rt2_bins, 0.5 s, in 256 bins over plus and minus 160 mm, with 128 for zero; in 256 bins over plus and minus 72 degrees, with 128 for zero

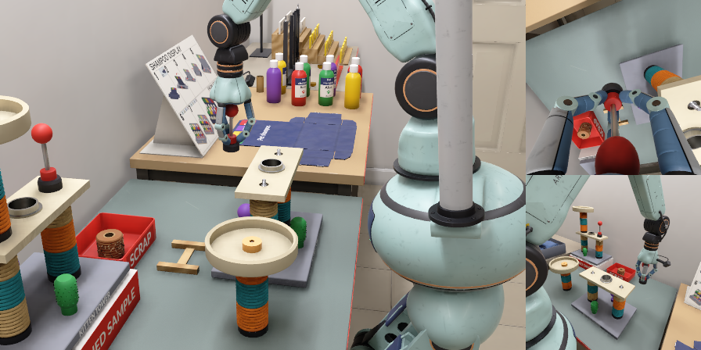R 431 -91 213, 0 0 -100, -78 63 -1, 21, tips 0 -18 146, 16 9 147, -17 10 147. Base. Camera -96 1153 706, 31 -86 -40, -94 -34 0

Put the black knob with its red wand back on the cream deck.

0 53 147 160 129 128 144 243 128 128 128 128 128 128 128 128 128 128 128 128
